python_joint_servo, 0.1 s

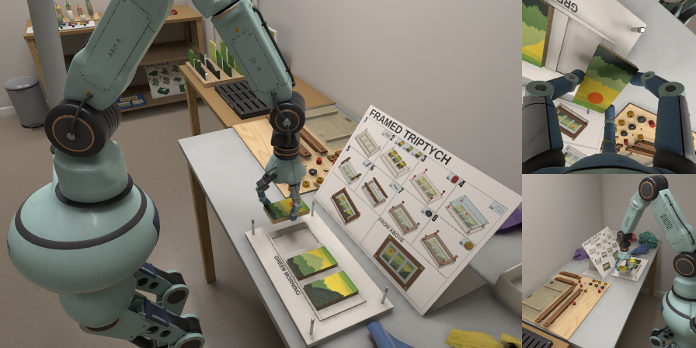R joints 25 24 120 7 29 -119, 362 -178 886, 0 1 -100, 4 100 1, 70, tips 0 -47 147, 35 22 146, -34 22 147. Torso joints 275. Base. Camera 22 -776 1478, 34 73 -59, 91 -42 -1
arm.servo_j([0.438, 0.420, 2.091, 0.130, 0.511, -2.080])
arm.gripper.move(0.070)
arm.move_thumb(0.000, -0.047, 0.147)
arm.move_index(0.035, 0.022, 0.146)
arm.move_middle(-0.034, 0.022, 0.147)
torso.move(0.275)
base.move(0.000, 0.000, 0.000)

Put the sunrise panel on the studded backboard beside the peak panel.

arm.servo_j([0.521, 0.484, 2.033, 0.135, 0.508, -2.174])
arm.gripper.move(0.055)
arm.move_thumb(0.000, -0.032, 0.144)
arm.move_index(0.030, 0.013, 0.144)
arm.move_middle(-0.029, 0.012, 0.145)
